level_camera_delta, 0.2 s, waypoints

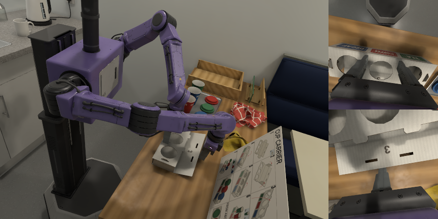R 280 711 682, -13 99 5, 35 0 94, 0. L 130 675 760, 0 100 0, 35 0 94, 82. Base. Camera 739, 9 58 81, 99 -15 0

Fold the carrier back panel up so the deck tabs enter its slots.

R465466514506509524501 L501507500500499499500 B500500500
